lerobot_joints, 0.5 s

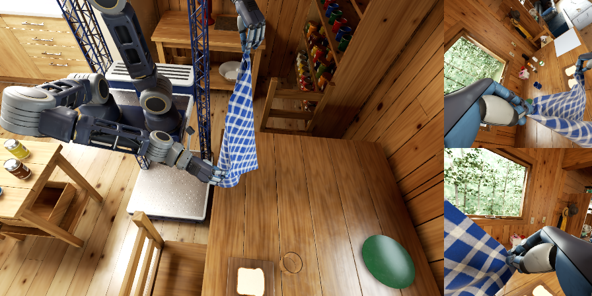R joints -7 57 67 111 8 -30 -12, 505 422 486, -23 75 -63, 77 53 35, 0, tips 14 37 104, 18 43 106, 3 39 104, -11 38 102. L joints 100 -14 0 99 -140 -76 113, 264 460 768, 10 7 -99, -80 -59 -12, 0, tips 22 -37 103, 18 -46 107, 5 -27 98, -10 -39 103. Torso joints 717. Camera 866 434 1116, -59 -3 -81, -9 100 2
{"right_j1.pos": -6.6, "right_j2.pos": 56.7, "right_j3.pos": 67.1, "right_j4.pos": 110.6, "right_j5.pos": 8.3, "right_j6.pos": -30.4, "right_j7.pos": -12.4, "right_grip.pos": 0, "right_thumb_x.pos": 13.7, "right_thumb_y.pos": 37.0, "right_thumb_z.pos": 104.1, "right_index_x.pos": 18.3, "right_index_y.pos": 43.1, "right_index_z.pos": 105.8, "right_middle_x.pos": 2.6, "right_middle_y.pos": 39.1, "right_middle_z.pos": 104.4, "right_ring_x.pos": -10.5, "right_ring_y.pos": 38.4, "right_ring_z.pos": 102.4, "left_j1.pos": 100.5, "left_j2.pos": -14.1, "left_j3.pos": -0.1, "left_j4.pos": 98.8, "left_j5.pos": -140.0, "left_j6.pos": -76.5, "left_j7.pos": 112.7, "left_grip.pos": 0, "left_thumb_x.pos": 21.6, "left_thumb_y.pos": -37.3, "left_thumb_z.pos": 102.9, "left_index_x.pos": 18.4, "left_index_y.pos": -45.7, "left_index_z.pos": 106.5, "left_middle_x.pos": 4.7, "left_middle_y.pos": -27.4, "left_middle_z.pos": 98.0, "left_ring_x.pos": -10.3, "left_ring_y.pos": -38.6, "left_ring_z.pos": 102.6, "t1.pos": 716.8}

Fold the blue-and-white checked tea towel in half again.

{"right_j1.pos": 2.5, "right_j2.pos": 40.0, "right_j3.pos": 70.6, "right_j4.pos": 102.8, "right_j5.pos": 2.4, "right_j6.pos": 3.1, "right_j7.pos": -21.6, "right_grip.pos": 0, "right_thumb_x.pos": 19.5, "right_thumb_y.pos": 76.1, "right_thumb_z.pos": 75.6, "right_index_x.pos": 14.2, "right_index_y.pos": 16.1, "right_index_z.pos": 90.4, "right_middle_x.pos": 4.4, "right_middle_y.pos": 28.0, "right_middle_z.pos": 97.6, "right_ring_x.pos": -10.5, "right_ring_y.pos": 38.6, "right_ring_z.pos": 102.4, "left_j1.pos": 101.9, "left_j2.pos": -13.4, "left_j3.pos": -13.4, "left_j4.pos": 101.6, "left_j5.pos": -145.4, "left_j6.pos": -95.8, "left_j7.pos": 84.7, "left_grip.pos": 0, "left_thumb_x.pos": 19.2, "left_thumb_y.pos": -72.1, "left_thumb_z.pos": 77.2, "left_index_x.pos": 13.6, "left_index_y.pos": -14.2, "left_index_z.pos": 88.2, "left_middle_x.pos": 4.6, "left_middle_y.pos": -27.5, "left_middle_z.pos": 98.0, "left_ring_x.pos": -10.2, "left_ring_y.pos": -39.1, "left_ring_z.pos": 102.3, "t1.pos": 716.8}
